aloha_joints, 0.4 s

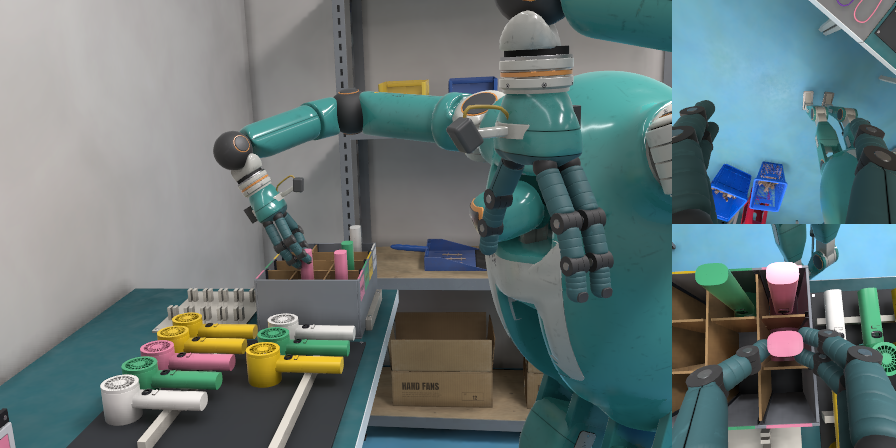R joints 73 85 -66 95 120 -97 -34, 366 -355 144, -44 27 -86, 50 87 2, 23, tips 0 -20 145, 12 21 147, -12 18 146. L joints 92 99 -53 115 -66 103 -47, 359 357 316, 0 0 -100, 0 -100 0, 126, tips 0 75 145, 12 -74 147, -12 -74 147. Torso joints 468. Base. Camera 720 868 497, -32 -92 -23, -94 34 -5
[1.600, 1.737, -0.934, 2.011, -1.145, 1.805, -0.822, 1.00, 0.000, 0.075, 0.145, 0.012, -0.074, 0.147, -0.012, -0.074, 0.147, 1.274, 1.484, -1.145, 1.651, 2.102, -1.698, -0.598, 0.18, 0.000, -0.020, 0.145, 0.012, 0.021, 0.147, -0.012, 0.018, 0.146, 0.468, 0.000, 0.000, 0.000]

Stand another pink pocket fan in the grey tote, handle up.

[1.600, 1.737, -0.934, 2.011, -1.145, 1.805, -0.822, 1.00, 0.000, 0.075, 0.145, 0.012, -0.074, 0.147, -0.012, -0.074, 0.147, 1.271, 1.482, -1.145, 1.650, 2.100, -1.696, -0.599, 0.24, 0.000, -0.025, 0.146, 0.012, 0.026, 0.147, -0.012, 0.022, 0.146, 0.468, 0.000, 0.000, 0.000]
